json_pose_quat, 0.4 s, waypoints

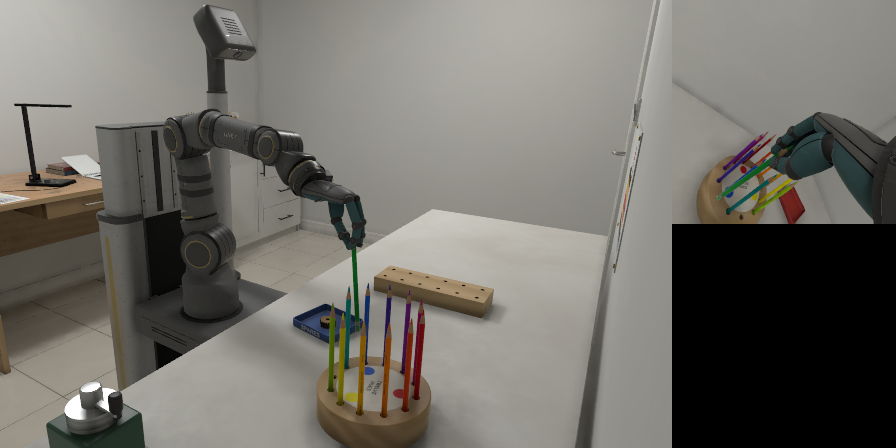R 518 -108 1013, 39 -8 -92, 89 -24 39, 1, tips 13 32 104, 20 46 105, 5 45 105. Base. Camera 891 -728 1252, -52 80 -28, 83 55 3
{"arm": {"position": [0.518, -0.108, 1.013], "rotation": [0.152, 0.776, 0.598, 0.133], "gripper": 0.001, "thumb": [0.013, 0.032, 0.104], "index": [0.020, 0.046, 0.105], "middle": [0.005, 0.045, 0.105]}, "base": [0.000, 0.000, 0.000]}

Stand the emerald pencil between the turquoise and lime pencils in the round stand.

{"arm": {"position": [0.534, -0.191, 0.995], "rotation": [0.106, 0.800, 0.584, 0.092], "gripper": 0.000, "thumb": [0.013, 0.034, 0.103], "index": [0.019, 0.045, 0.104], "middle": [0.005, 0.043, 0.104]}}
